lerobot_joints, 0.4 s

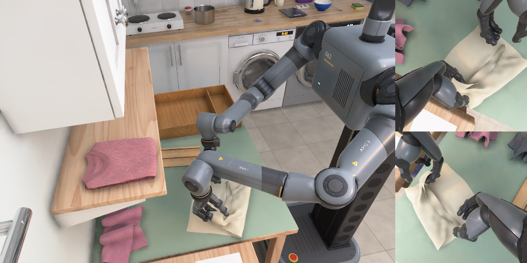R joints 37 14 -42 86 46 -90 58, 512 38 889, -62 27 -74, 78 8 -62, 30, tips 17 24 123, 26 70 125, 6 70 124, -15 70 121. L joints 47 36 -48 74 64 -94 7, 557 200 889, -64 27 -72, -59 42 69, 29, tips 17 -24 123, 26 -69 125, 6 -70 125, -13 -40 67. Torso joints 736. Base. Camera 681 720 1699, -9 -76 -64, -99 16 -5
{"right_j1.pos": 36.6, "right_j2.pos": 14.5, "right_j3.pos": -42.3, "right_j4.pos": 85.6, "right_j5.pos": 46.3, "right_j6.pos": -89.8, "right_j7.pos": 58.1, "right_grip.pos": 31, "right_thumb_x.pos": 16.8, "right_thumb_y.pos": 23.8, "right_thumb_z.pos": 123.3, "right_index_x.pos": 25.6, "right_index_y.pos": 69.8, "right_index_z.pos": 124.7, "right_middle_x.pos": 5.6, "right_middle_y.pos": 69.9, "right_middle_z.pos": 124.2, "right_ring_x.pos": -14.6, "right_ring_y.pos": 69.9, "right_ring_z.pos": 120.9, "left_j1.pos": 46.7, "left_j2.pos": 35.6, "left_j3.pos": -47.5, "left_j4.pos": 74.1, "left_j5.pos": 64.3, "left_j6.pos": -93.5, "left_j7.pos": 7.4, "left_grip.pos": 30, "left_thumb_x.pos": 16.9, "left_thumb_y.pos": -23.9, "left_thumb_z.pos": 123.5, "left_index_x.pos": 25.6, "left_index_y.pos": -69.5, "left_index_z.pos": 124.7, "left_middle_x.pos": 5.6, "left_middle_y.pos": -69.7, "left_middle_z.pos": 124.8, "left_ring_x.pos": -13.1, "left_ring_y.pos": -40.5, "left_ring_z.pos": 66.6, "t1.pos": 735.8, "forward.pos": 0.0, "left.pos": 0.0, "turn_left.pos": 0.0}

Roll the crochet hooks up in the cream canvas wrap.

{"right_j1.pos": 37.5, "right_j2.pos": 15.5, "right_j3.pos": -42.7, "right_j4.pos": 88.0, "right_j5.pos": 43.7, "right_j6.pos": -89.6, "right_j7.pos": 58.7, "right_grip.pos": 36, "right_thumb_x.pos": 16.8, "right_thumb_y.pos": 21.7, "right_thumb_z.pos": 123.3, "right_index_x.pos": 25.6, "right_index_y.pos": 71.5, "right_index_z.pos": 124.7, "right_middle_x.pos": 5.6, "right_middle_y.pos": 71.5, "right_middle_z.pos": 124.2, "right_ring_x.pos": -14.7, "right_ring_y.pos": 72.4, "right_ring_z.pos": 120.9, "left_j1.pos": 46.5, "left_j2.pos": 36.9, "left_j3.pos": -46.0, "left_j4.pos": 77.3, "left_j5.pos": 63.2, "left_j6.pos": -91.7, "left_j7.pos": 8.1, "left_grip.pos": 35, "left_thumb_x.pos": 16.9, "left_thumb_y.pos": -21.9, "left_thumb_z.pos": 123.5, "left_index_x.pos": 25.7, "left_index_y.pos": -71.9, "left_index_z.pos": 124.7, "left_middle_x.pos": 5.6, "left_middle_y.pos": -71.6, "left_middle_z.pos": 124.8, "left_ring_x.pos": -13.4, "left_ring_y.pos": -40.5, "left_ring_z.pos": 66.8, "t1.pos": 735.8, "forward.pos": 0.0, "left.pos": 0.0, "turn_left.pos": 0.0}
